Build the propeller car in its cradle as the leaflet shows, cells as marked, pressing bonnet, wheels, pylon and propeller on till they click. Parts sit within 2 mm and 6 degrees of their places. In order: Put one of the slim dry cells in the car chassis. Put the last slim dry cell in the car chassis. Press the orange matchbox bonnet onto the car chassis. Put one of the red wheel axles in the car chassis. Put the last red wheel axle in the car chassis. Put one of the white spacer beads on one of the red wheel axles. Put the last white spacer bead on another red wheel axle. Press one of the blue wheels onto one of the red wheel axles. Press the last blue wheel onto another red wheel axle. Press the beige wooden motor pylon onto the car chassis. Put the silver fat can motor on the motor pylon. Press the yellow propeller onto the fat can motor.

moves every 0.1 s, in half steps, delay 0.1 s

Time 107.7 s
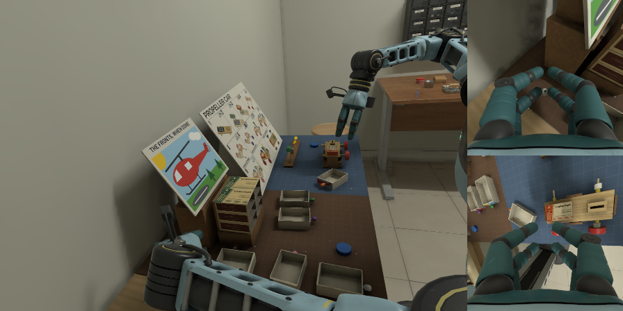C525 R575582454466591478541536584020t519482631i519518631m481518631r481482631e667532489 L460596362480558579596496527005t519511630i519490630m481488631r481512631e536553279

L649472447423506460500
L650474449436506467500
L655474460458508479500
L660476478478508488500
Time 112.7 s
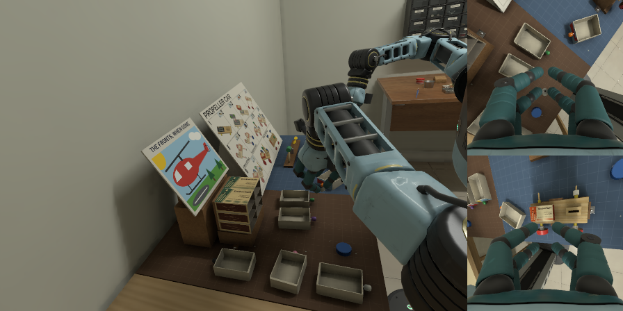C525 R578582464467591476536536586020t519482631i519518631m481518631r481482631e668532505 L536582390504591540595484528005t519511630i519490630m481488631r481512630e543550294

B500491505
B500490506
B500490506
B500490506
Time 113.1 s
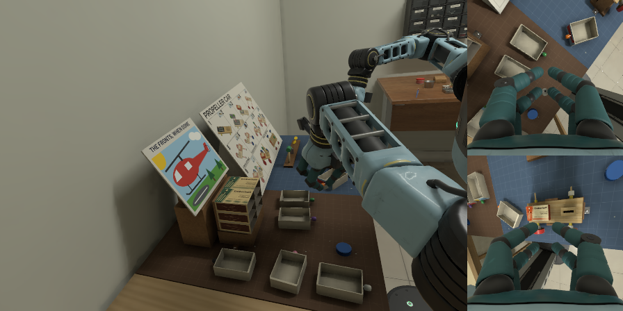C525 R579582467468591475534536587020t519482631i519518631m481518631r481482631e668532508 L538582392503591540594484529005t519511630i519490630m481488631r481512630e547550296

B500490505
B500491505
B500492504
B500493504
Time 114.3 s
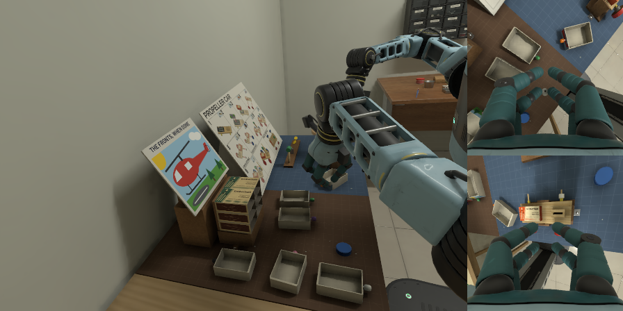C525 R580582472469592474531535588020t519482631i519518631m481518631r481482631e668532519 L542582396502591541593483533005t519511630i519490630m481488631r481512630e555550302

B500447529
B500445530
B500450528
B500460523
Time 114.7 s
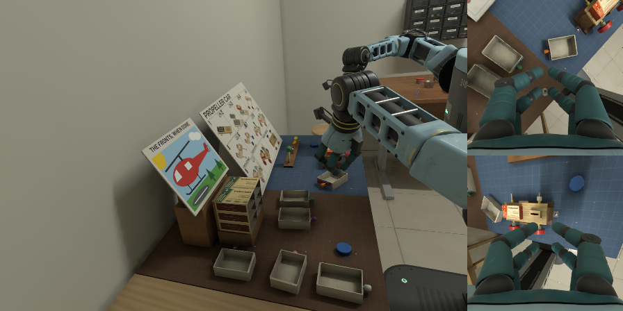C525 R584583487471591471523536590020t519482631i519518631m481518631r481482631e666532540 L552582408498592540590484541005t519511630i519490630m481488631r481512630e573550314

B500473515
B500488507
hold
hold
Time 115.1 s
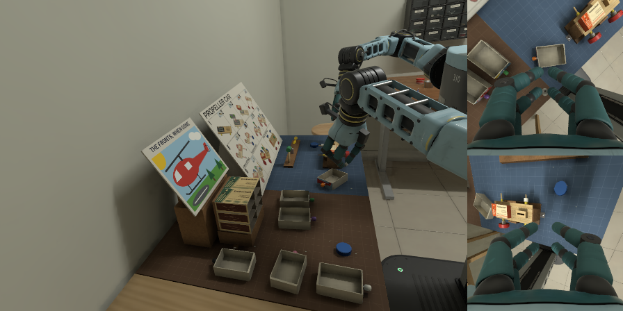C525 R584583496472591469519536591020t519482631i519518631m481518631r481482631e664532551 L557582415496592540588484545005t519511630i519490630m481488631r481512630e583550321

hold
hold
hold
hold
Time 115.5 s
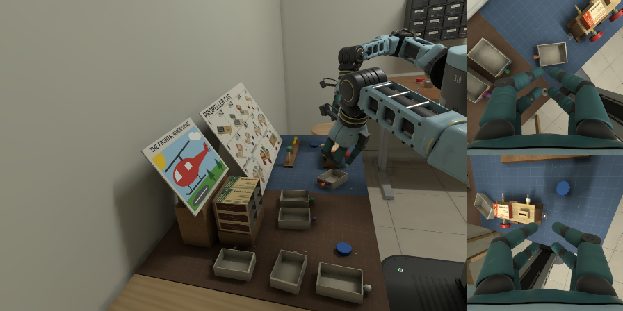C525 R584582494473591470519536592020t519482631i519518631m481518631r481482631e664532551 L557582414496591540588484545005t519511630i519490630m481488631r481512630e582550321

hold
R507500464498498498500t500504500i500495500m500495500r500505500 L497468518500492500500
R512502430494498494500 L493438544500482500500
R516508387484494487500t500504500i500495500m500495500r500505500 L485418585500462500500
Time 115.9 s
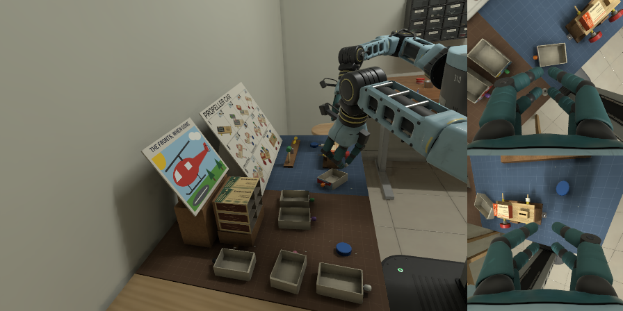C525 R584582493473591470519536591018t519483631i519517631m481517631r481483631e664532551 L556581414496591540587484546005t519511630i519490630m481488631r481512630e581550322

R518514363475492481500t500504500i500495500m500495500r500505500e415460477 L478420617500442498500
R521526347471494479500t500504500i500495500m500495500r500505500e403462469 L473442643498426490500
R521540347471502481500t500504500i500495500m500495500r500505500e397468461 L471472657493418478500
R516566365480508489500t500504500i500495500m500495500r500505500 L471512655493426456500
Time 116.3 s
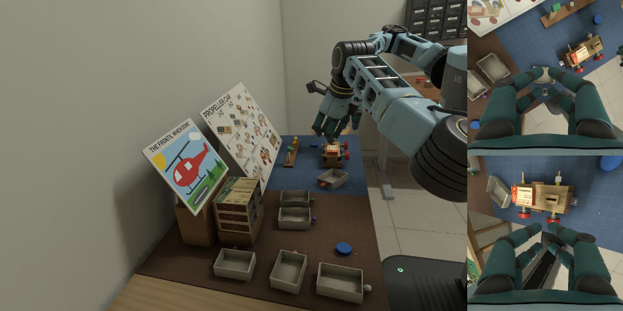C525 R587585473482590460519543588006t519489631i519511631m481511631r481489631e651525548 L552569431487592537571482569005t519511630i519490630m481488631r481512630e567546340

R506586392488512494500t500504500i500495500m500495500r500505500 L471550645494442436500
R496580430492510498500t500504500m500496500 L472594619497472418500
R485558462t500501500i500497499m500497499r500502499 L473628593503500410500
R486530486496504502500t500505498i500490496m500490496r500509496 L480648565507518416500
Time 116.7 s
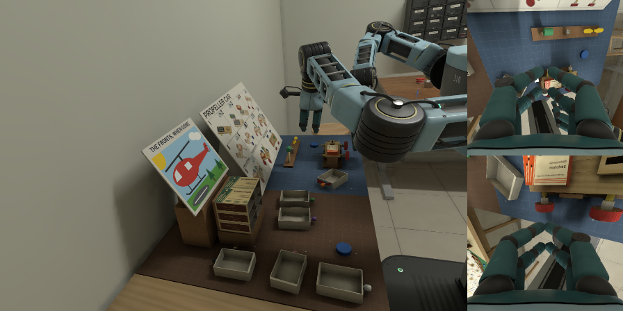C525 R588597453485587454526549583000t519493631i519506632m481507632r481493632e634522540 L547574455507595530535470589005t519511630i519490630m481488631r481512630e559547368

Rt500504498i500493497m500493497r500507497 L487650544512524428500
L503618522510520452500
L514578506
R502500498 L516540495504504492500
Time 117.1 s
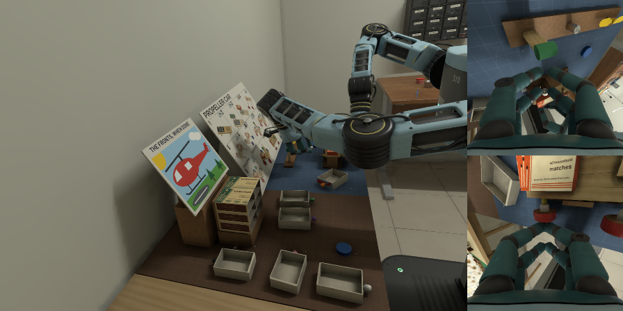C525 R586601452484587452527550582000t519493631i519505631m481506631r481494631e631523538 L545597465551581530527452584005t519511630i519490630m481488631r481512630e561559385

Rt500503499m500495498r500506498
Ri500495498
Rt500502499
Rm500495497r500505497
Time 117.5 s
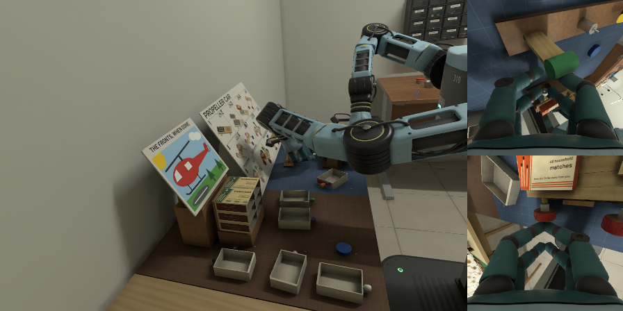C525 R586601452484586452527550582000t519493631i519505631m481506631r481494632e631523538 L547602464554579530527450582005t519511630i519490630m481488631r481512630e562562385

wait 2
Rm500495498
R502498498
Rm500496498
Ri500496498
Rr500504498
R500500498
hold
Rt500502499
R500500500 L504500498
R496500502 L508500496
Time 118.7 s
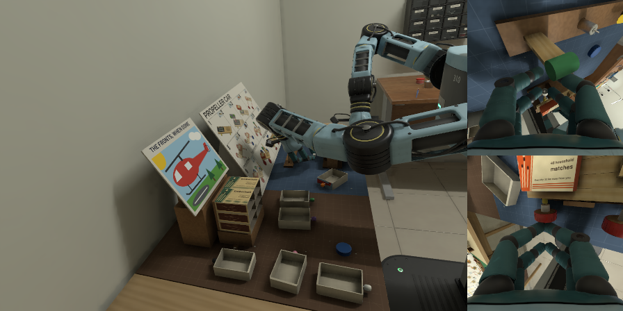C525 R586601452484586452527550582000t519493631i519505631m481506631r481494631e631523538 L547602464554579530527450582005t519511630i519490630m481488631r481512630e562563385

R494500502i500496498m500496498 L512500494
R494498502 L514498494
L514498494
Rt500502499 L518498493
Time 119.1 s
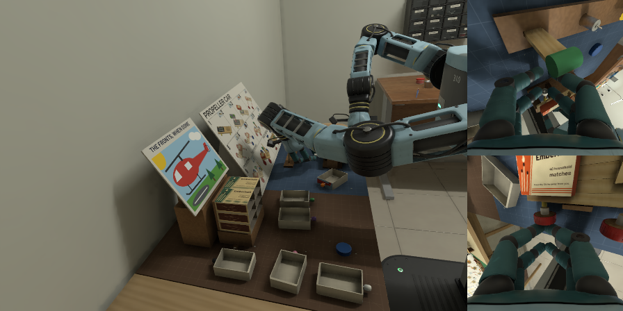C525 R585601452484586452527550582000t519492631i519505631m481506631r481494631e631523538 L548602464554579530527450582005t519511630i519490630m481488631r481512630e562563384

L520498493
L522498491
R502500498t500506497i500490495m500489495r500510495 L518498493
Rt500511494i500483490m500482490r500517490
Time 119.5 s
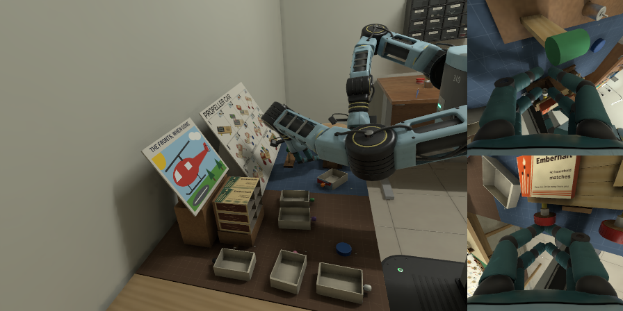C525 R585601452484586452527550582000t519492631i519505631m481507631r481494631e631523538 L551602463554579530527450582005t519511630i519490630m481488631r481512630e562564381

Rt500512494i500482489m500481490r500519490
Ri500482490
hold
Ri500482490
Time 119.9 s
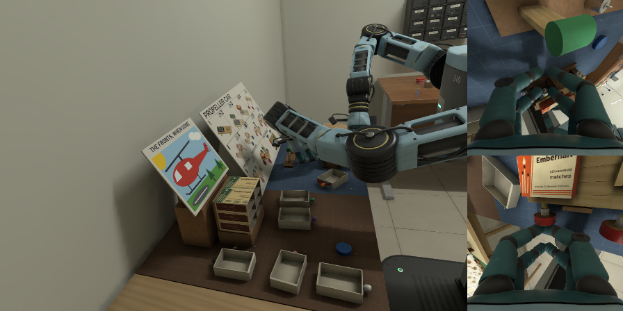C525 R585601452484586452527550582000t519494630i519504630m481505630r481495630e631523538 L552602462554579530527450582005t519511630i519490630m481488631r481512630e562564380

Rt500505498i500491496m500490496r500510496
Rt500501500i500497499m500496499r500503499 L502500498
Rm500497499
Ri500497498m500496498
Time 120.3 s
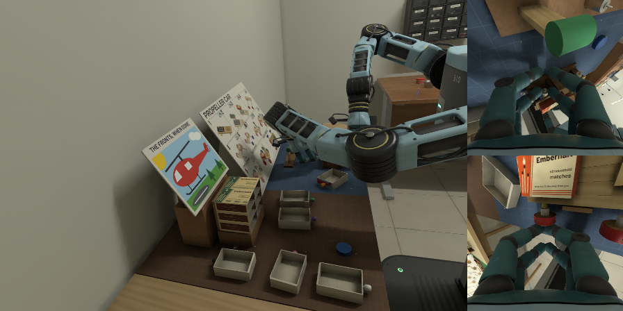C525 R585601452484586452527550582000t519493630i519505631m481506631r481494631e631523538 L552602462554579530527450582005t519511630i519490630m481488631r481512630e562564380

Rt500502499m500496498
hold
hold
Rt500501499
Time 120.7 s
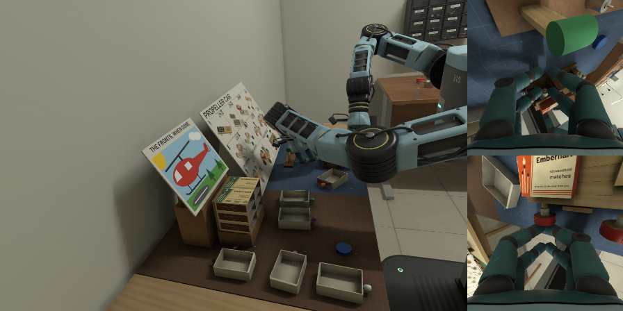C525 R585601452484586452527550582000t519493630i519505631m481507631r481494631e631523538 L552602462554579530527450582005t519511630i519490630m481488631r481512630e562564380

Rm500496498r500503498 Lt500501501i500499500m500501500r500499500
Lt500503501i500496501m500498500r500502500
Lt500506501i500493501m500495501r500505501
Li500493500m500495500r500506500
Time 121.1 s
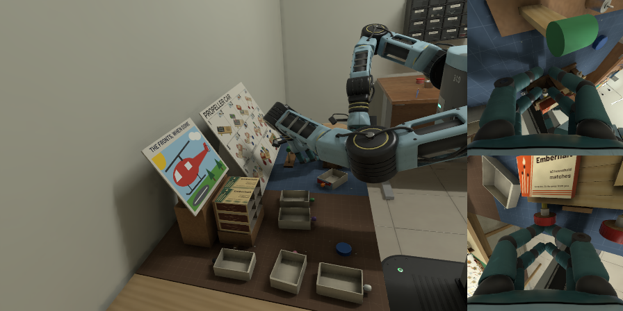C525 R585601452484586452527550582000t519492630i519505630m481506631r481493631e631523538 L552602462554579530527450582007t519513631i519489630m481487631r481513631e562564380

Rm500497498 Li500495500
Lm500498500r500502500
hold
hold
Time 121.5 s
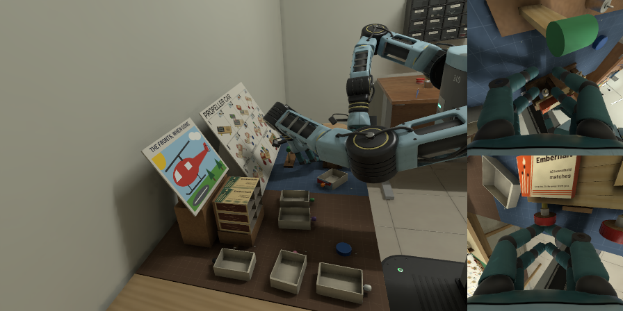C525 R585601452484586452527550582000t519492630i519505630m481507630r481493630e631523538 L552602462554579530527450582019t519518631i519482631m481483631r481518631e562564380

Rt500498501i500502501m500503501r500497501
Rt500500501i500501501m500501501r500499501
Rt500501501m500500501r500500501
Rt500503500m500498500
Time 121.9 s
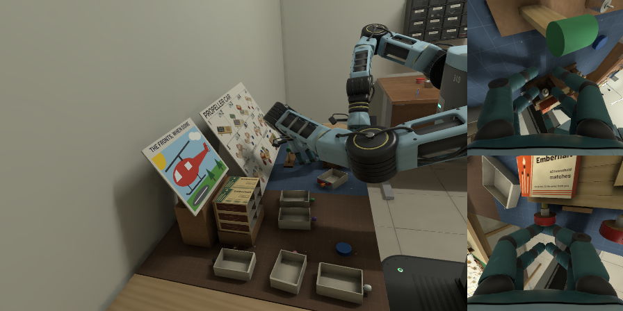C525 R585601452484586452527550582000t519491631i519506631m481508631r481492631e631523538 L552602462554579530527450582019t519518631i519482631m481482631r481518631e562564380

Rt500500499i500498499m500499499r500501499
Rt500505497i500490495m500491495r500509495
Rt500510495i500483491m500485492r500516492
Rt500511495i500482490m500483491r500517491
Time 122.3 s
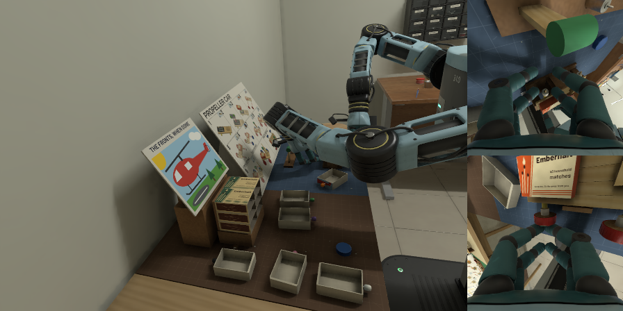C525 R585601452484586452527550582000t519492630i519505631m481507630r481493630e631523538 L552602462554579530527450582019t519518631i519482631m481482631r481518631e562564380

Rt500504498i500493496m500494497r500506497
Rt500501500i500497499m500498499r500501499
Rt500500499i500498499m500499499
Rm500498499
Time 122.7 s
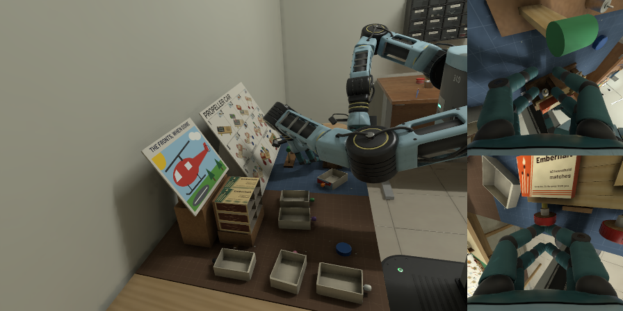C525 R585601452484586452527550582000t519493630i519505630m481506630r481494630e631523538 L552602462554579530527450582019t519518631i519482631m481482631r481518631e562564380

Rt500501499
hold
hold
hold
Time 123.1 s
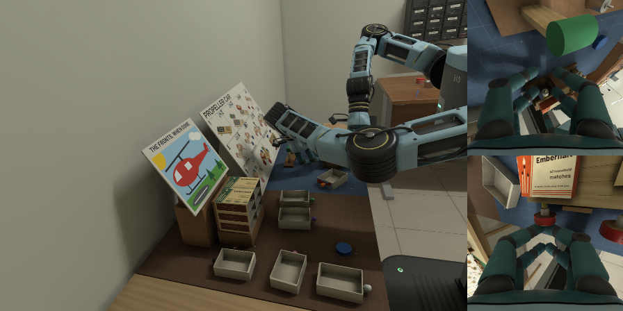C525 R585601452484586452527550582000t519492630i519505630m481507630r481493630e631523538 L552602462554579530527450582019t519518631i519482631m481482631r481518631e562564380

Rt500502500
Rr500503499
hold
Rm500497499
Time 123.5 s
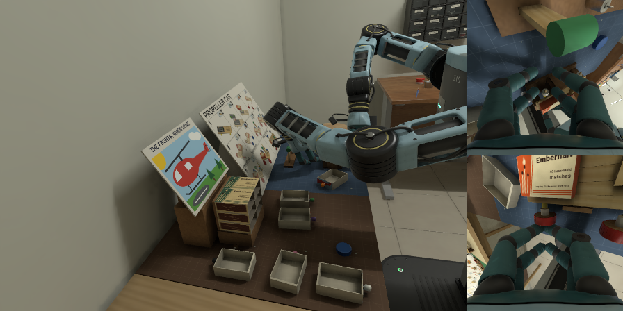C525 R585601452484586452527550582000t519492630i519505630m481507630r481493630e631523538 L552602462554579530527450582019t519518631i519482631m481482631r481518631e562564380

hold
hold
hold
hold
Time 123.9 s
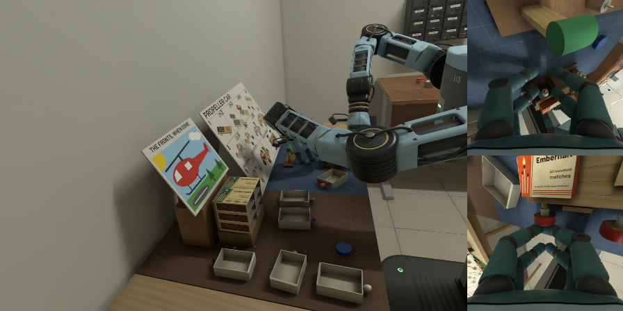C525 R585601452484586452527550582000t519492630i519505630m481507630r481493630e631523538 L552602462554579530527450582019t519518631i519482631m481482631r481518631e562564380

Ri500497498
hold
hold
Ri500496499
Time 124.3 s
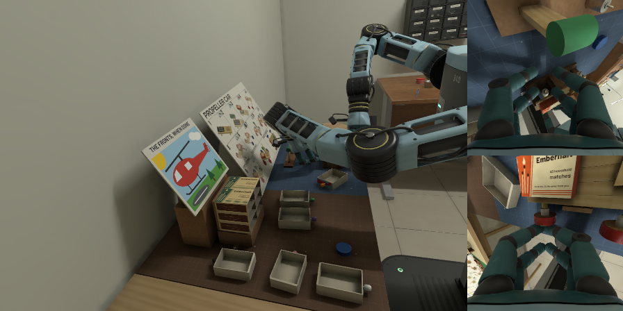C525 R585601452484586452527550582000t519492630i519505630m481507630r481493630e631523538 L552602462554579530527450582019t519518631i519482631m481482631r481518631e562564380

hold
hold
hold
Rr500504499
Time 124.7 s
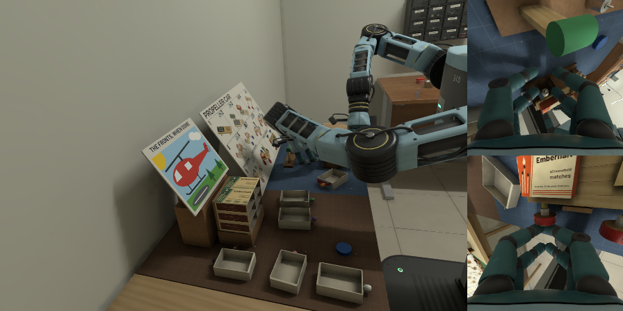C525 R585601452484586452527550582000t519492630i519505630m481507630r481493630e631523538 L552602462554579530527450582019t519518631i519482631m481482631r481518631e562564380

Rt500502499
R504500498
R514500496m500496499
R522492495500498500500
